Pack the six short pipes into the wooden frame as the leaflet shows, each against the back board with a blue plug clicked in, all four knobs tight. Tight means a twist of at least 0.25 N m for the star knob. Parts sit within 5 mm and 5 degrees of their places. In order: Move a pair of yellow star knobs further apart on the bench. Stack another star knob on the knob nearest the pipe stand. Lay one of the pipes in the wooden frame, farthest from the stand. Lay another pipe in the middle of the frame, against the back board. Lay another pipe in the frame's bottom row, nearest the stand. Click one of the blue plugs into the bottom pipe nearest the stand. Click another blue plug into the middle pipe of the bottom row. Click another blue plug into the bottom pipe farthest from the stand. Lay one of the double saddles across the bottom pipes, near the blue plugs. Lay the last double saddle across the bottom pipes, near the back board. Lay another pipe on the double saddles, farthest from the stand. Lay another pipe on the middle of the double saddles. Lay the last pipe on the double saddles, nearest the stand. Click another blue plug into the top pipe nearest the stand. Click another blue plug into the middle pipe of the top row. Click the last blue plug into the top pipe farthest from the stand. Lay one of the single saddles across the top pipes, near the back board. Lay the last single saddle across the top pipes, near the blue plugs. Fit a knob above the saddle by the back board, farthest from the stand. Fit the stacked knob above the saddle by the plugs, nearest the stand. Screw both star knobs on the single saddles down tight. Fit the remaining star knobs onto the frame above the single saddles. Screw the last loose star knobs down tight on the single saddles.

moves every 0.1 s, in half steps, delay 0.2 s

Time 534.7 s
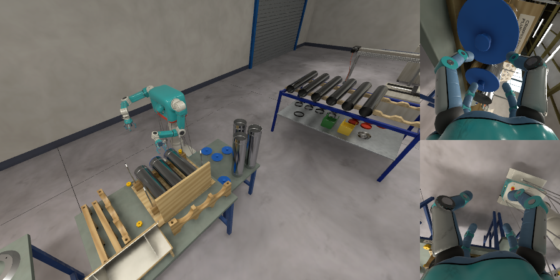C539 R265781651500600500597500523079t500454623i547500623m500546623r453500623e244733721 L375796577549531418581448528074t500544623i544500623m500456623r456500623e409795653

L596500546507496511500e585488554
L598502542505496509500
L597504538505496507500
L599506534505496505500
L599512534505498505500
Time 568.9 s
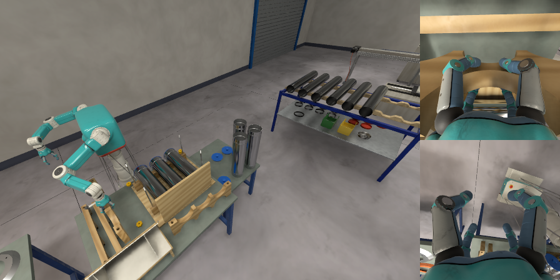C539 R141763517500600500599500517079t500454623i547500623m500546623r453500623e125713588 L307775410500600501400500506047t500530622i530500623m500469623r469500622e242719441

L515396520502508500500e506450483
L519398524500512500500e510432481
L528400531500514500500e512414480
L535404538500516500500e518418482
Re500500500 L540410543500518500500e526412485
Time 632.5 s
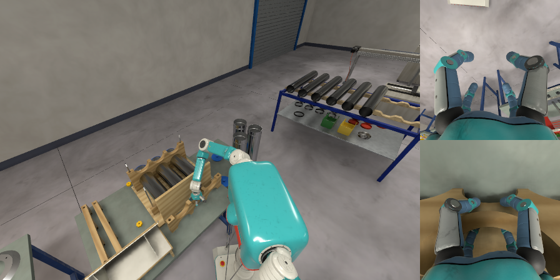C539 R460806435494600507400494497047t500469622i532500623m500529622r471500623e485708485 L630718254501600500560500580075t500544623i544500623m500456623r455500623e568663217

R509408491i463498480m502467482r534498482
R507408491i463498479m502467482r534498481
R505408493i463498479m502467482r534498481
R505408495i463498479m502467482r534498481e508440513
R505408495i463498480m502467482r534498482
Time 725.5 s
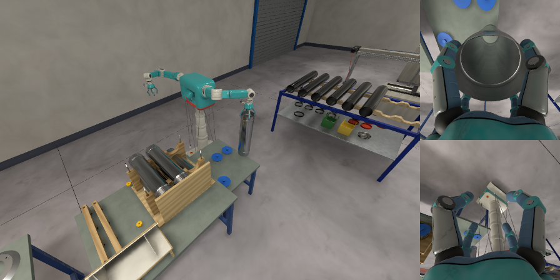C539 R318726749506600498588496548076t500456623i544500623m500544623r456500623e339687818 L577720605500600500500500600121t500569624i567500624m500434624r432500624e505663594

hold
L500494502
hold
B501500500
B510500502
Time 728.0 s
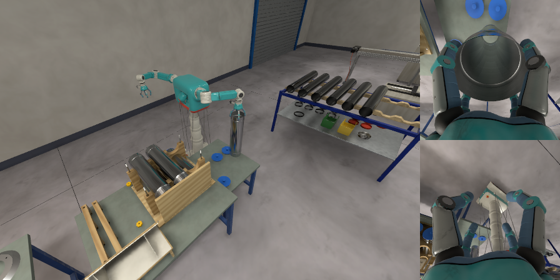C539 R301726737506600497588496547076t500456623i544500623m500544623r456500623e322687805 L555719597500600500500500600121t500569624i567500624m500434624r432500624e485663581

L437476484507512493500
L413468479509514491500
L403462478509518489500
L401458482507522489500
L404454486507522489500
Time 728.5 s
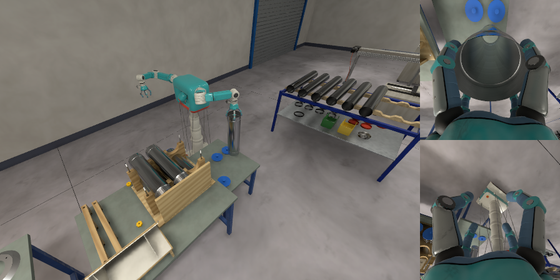C539 R301726737506600497588496547076t500456623i544500623m500544623r456500623e322687805 L541715593506600505509495599121t500569624i567500624m500434624r433500624e462664579

L404450490507522489500
L404446492507526489500
L409440495505530491500
L413436499503532492500
L418436502503534492500
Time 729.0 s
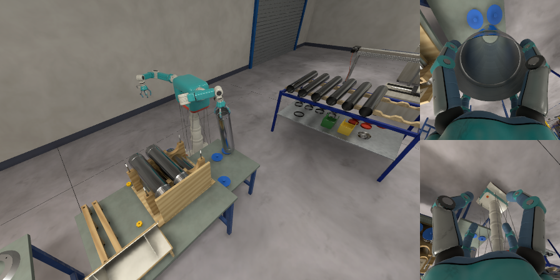C539 R301726737506600498588496547076t500456623i544500623m500544623r456500623e322687805 L511701589519598507534487593121t500569624i567500624m500434624r433500624e431666589

L424438501503534492500
L434444500501536494500
L443452497499538494500e454496552
L449460494500536496500e462498547
L453468492498536496500
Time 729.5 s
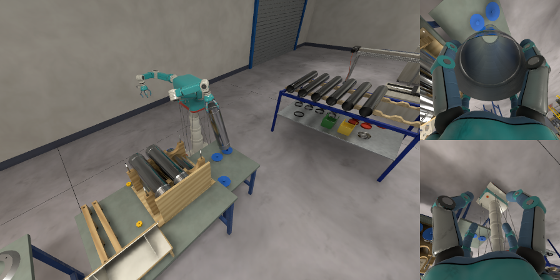C539 R301726737506600498588496547076t500456623i544500623m500544623r456500623e322687805 L492688589525597501560484579121t500569624i567500624m500434624r433500624e414664606

L454472490496538499500
L454476488496538499500
L452476484494536499500
L447474478492536501500
L438470473492536503500
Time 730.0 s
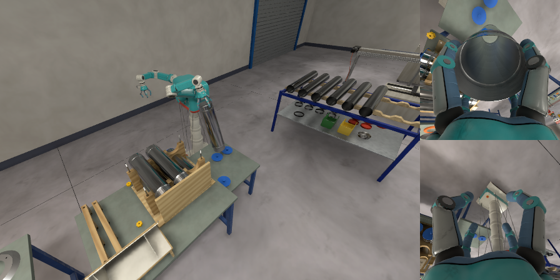C539 R301726737506600497588496547076t500456623i544500623m500544623r456500623e322687805 L477681584523597488585486550121t500569624i567500624m500434624r433500624e406661618

L428466469490534503500
L421458463490532503500e487500528
L417454462491528505500i451501499m501548499r547501500e491510509
L414452460489524505500i451501499m501548499r548501500e494516499
L414448460488522501500i451501499m501548499r547501500e496508502
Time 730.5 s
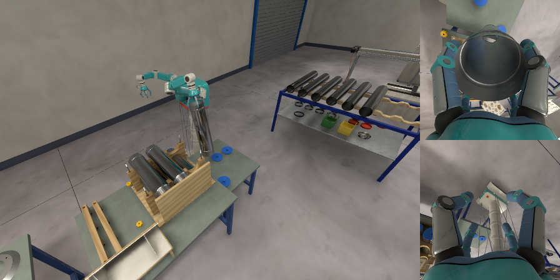C539 R301726737506600497588496547076t500456623i544500623m500544623r456500623e322687805 L458674576514596478597492524121t500569624i567500624m500434624r433500624e403660626

L414446460488518499500i451501499m501548499r547501500e498506500
L415446462487514496500i451501499m501548499r548501500
L412456460485510490500i451501499m501548499r547501500
L409462463484506484500i451501499m501548499r547501500
L403472466483506476500i451501499m501548499r547501500e492526497
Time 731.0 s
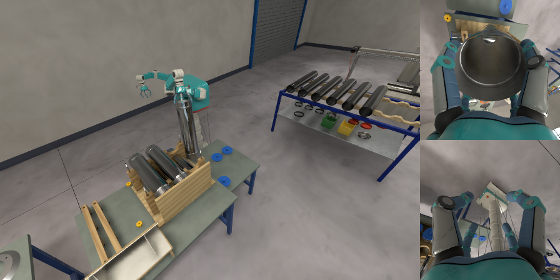C539 R301726737506600497588496547076t500456623i544500623m500544623r456500623e322687805 L434662564510595469599492507121t500569624i567500624m500434624r433500624e402662626

L404484470482504470500i451501499m501548499r547501500e490532499
L410498475480502468500i451501499m501548499r547501500
L417508484480500466500i451501499m501548499r547501500
L427518495477500465500i451501499m501548499r547501500
L441524499478502466500i451501499m501548499r547501500e485560506
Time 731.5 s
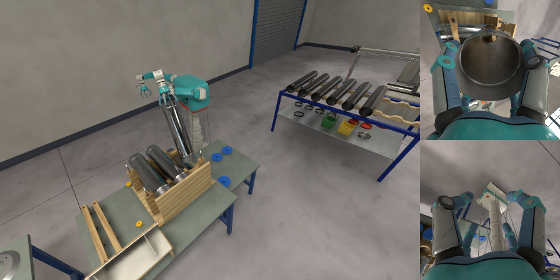C539 R301726737506600497588496547076t500456623i544500623m500544623r456500623e322687805 L408660555530585457595469505121t500568624i567500624m500433624r433500624e400669625

L474522487481502474500i451501499m501548499r547501500e490550499
L505520473486500482500i451501499m501548499r547501500e494532499
L516508480i451501499m501548499r547501500
L510496497491500493500i451501499m501548499r547501500
Li451501499m501548499r547501500
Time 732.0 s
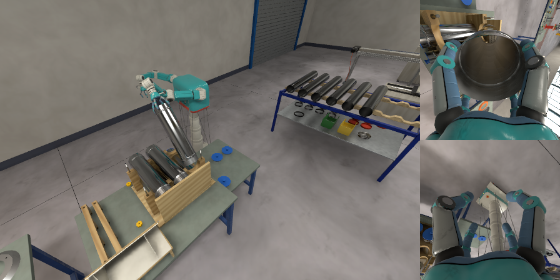C539 R301726737506600498588496547076t500456623i544500623m500544623r456500623e322687805 L399668550547572448586450509121t500568624i567500624m500433624r433500624e398678625

Lt500476503i451501499m501548499r547501500
L500492502491500493500i451501499m502548499r547501500
Li451501499m502548499r547501500
L502508502489500491500i451501499m502548499r547501500
L502536500489500489500i451501499m502548499r547501500
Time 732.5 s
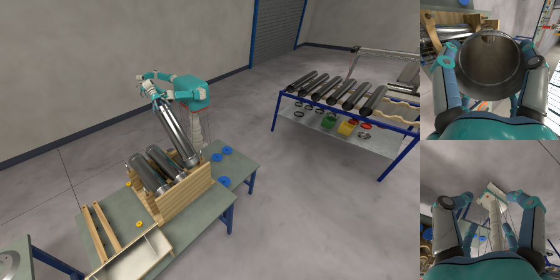C539 R301726737506600498588496547076t500456623i544500623m500544623r456500623e322687805 L399668549547570447586450510121t500568624i567500624m500433624r433500624e398679626

L501556496488498487500i451501499m502548499r547501500
L502562498488498487500i451501499m502548499r547501500
L500558504489500489500i451501499m502548499r547501500e500578500
L497556508489500491500i451501499m502548499r547501500e505580495
L490562517487500490500i451501499m502548499r547501500e507582505
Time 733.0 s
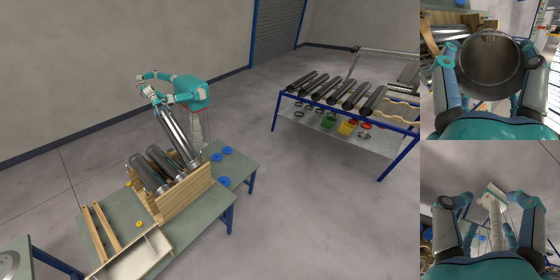C539 R301726737506600498588496547076t500456623i544500623m500544623r456500623e322687805 L399684548551566444583446512121t500568624i567500624m500433624r433500624e397695628

L478572531484500486500i451501499m502548499r547501500e512594513
L469578540480500482500i450501499m502548499r546501500e522604513
L467586542477500481500i451501499m502548499r547501500e530606516
L470590538477502479500i451501499m502548499r547501500e532594514
L472592536477502479500i451501499m502548499r546501500e536584514
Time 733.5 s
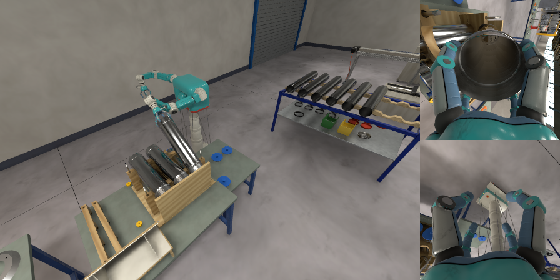C539 R301726737506600497588496547076t500456623i544500623m500544623r456500623e322687805 L394703555556555439578440518121t500568624i567500624m500433624r433500624e402720631

L476592533477500481500i450501499m502548499r546501500e538572513
L479594529475500481500i450501499m503548499r546501500e536562514
L483598522475502479500i450501499m503548499r546501500e532552514
L488600518477502479500i450501499m503548499r546501500e529542508
L492600513477502479500i450501499m503548499r546501500e521530509
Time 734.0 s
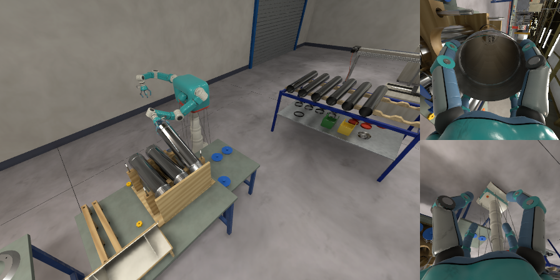C539 R301726737506600497588496547076t500456623i544500623m500544623r456500623e322687805 L387730563564532430567432530121t500568624i567500624m500433624r433500624e412739635

L495602509477502479500i450501499m503548499r546501500e515518504
L497596506477502481500i450501499m503548499r546501500e505504493
L500582502480502482500i450501499m503548499r546501500e496486480
L506562497482502486500i450501499m503548499r546501500e491474473
L509544493487502490500i450501499m503548499r546501500e486468471
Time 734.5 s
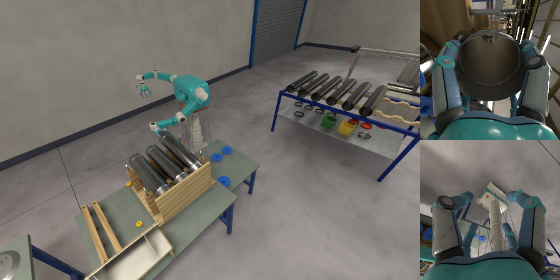C539 R301726737506600497588496547076t500456623i544500623m500544623r456500623e322687805 L385758566567507426555428543121t500568624i567500624m500433624r433500624e414741634

L513526488491502493500i450501499m503548499r546501500e493476477
L516510484i450501499m503548499r546501500e509498489
L516502486496500497500t501476504i450501499m503548499r546501501e516512498
Lt501475504i450501499m503548499r546501501e512512501
L511500493t501476504i450501499m503548499r546501501e512508501
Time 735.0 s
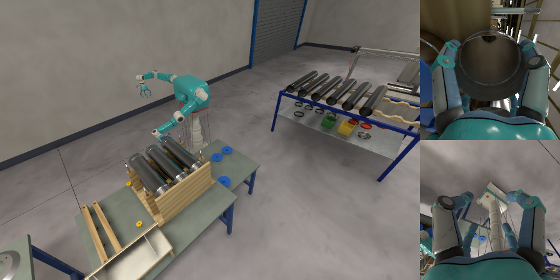C539 R300726737506600497588496547076t500456623i544500623m500544623r456500623e322688805 L387767563567498426551429548121t500568623i567500624m500433624r433500624e412737629

Lt501475504i450501499m503548499r546501501e512506501
Lt501475504i450501499m503548499r546501501e512506499
Lt501475504i450501499m503548499r546501501e512506499
Lt501475504i450501499m503548499r546501501e510506501
Lt501475504i450501499m503548499r546501501
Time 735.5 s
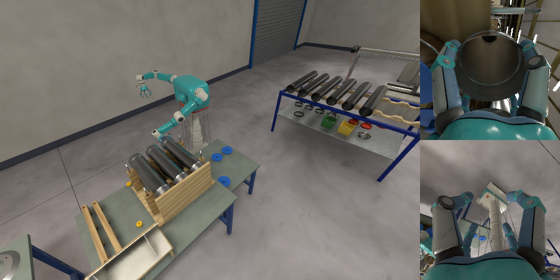C539 R300726737506600497588496547076t500456623i544500623m500544623r456500623e322688805 L387767563567498426551429548121t500568623i567500624m500433624r433500624e412738629

Lt501475504i450501499m504548499r546501501
L509500495502502502500t501488503i474501504m502525504r523501504
Lt500501500i500500501m500500501r500500501
L508500497t500501500i501500500m500499500r499500500
L506502497t500502500i502500500m500498500r498500500
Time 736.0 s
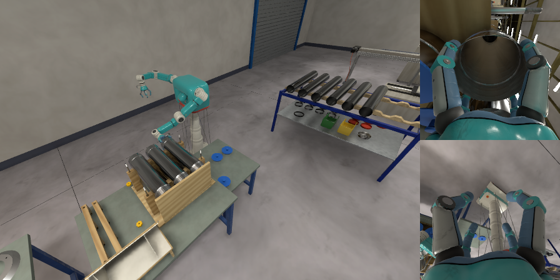C539 R300726737506600497588496547076t500456623i544500623m500544623r456500623e322688805 L387767563567500426552429547124t500570623i568500624m500432624r431500624e413740630

L504502500t500503500i502500500m500498500r498500500
Lt500507497i507500497m500493497r493500497
L497500508t500512494i512500494m500488494r488500494
L488498520502502500500t500509494r488500492
L484494530502504500500t500504497i506500496m500494496r494500496
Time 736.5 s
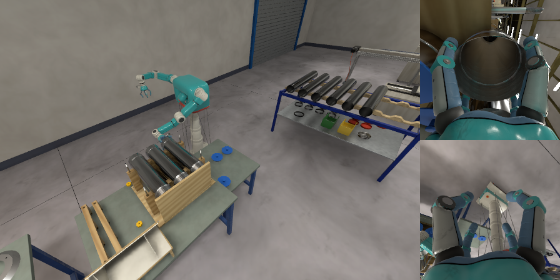C539 R301726737506600497588496547076t500456623i544500623m500544623r456500623e322688805 L387768563567499425552429547126t500578620i576500621m500424621r423500621e412739630

L488494534500506500500i502500499m500498499r499500499
L493494527t500499501
hold
Lr501500501
hold
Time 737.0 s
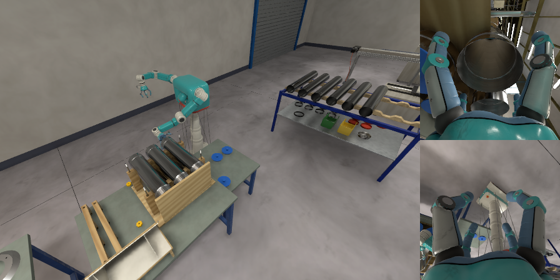C539 R301726737506600497588496547076t500456623i544500623m500544623r456500623e322688805 L384767570564499423553429545126t500582617i582500618m500418618r417500617e413742635

hold
hold
hold
Le507504489
hold
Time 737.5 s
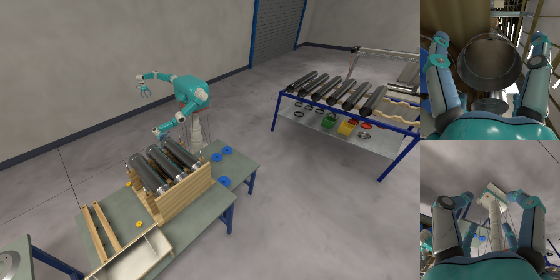C539 R301726737506600497588496547076t500456623i544500623m500544623r456500623e322688805 L384767570564499423553428545126t500582618i582500618m500418618r418500618e413742635

Le506502487
L500496502
hold
hold
hold
